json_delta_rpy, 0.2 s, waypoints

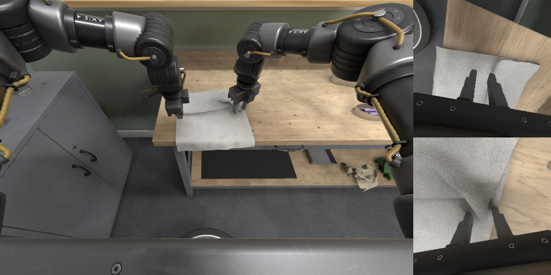R 629 -138 177, 7 0 -100, 49 -87 4, 36. L 557 99 229, 26 -2 -97, 96 8 25, 22. Base. Head 0 54. Camera 123 0 675, 58 0 -81, 0 -100 0

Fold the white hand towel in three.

{"right": {"position": {"x": -0.7, "y": 0.1, "z": -3.4}}, "left": {"position": {"x": -0.1, "y": 0.1, "z": 0.1}}, "base": {"forward": 0.1, "left": 0.0, "turn_left": 0.0}}
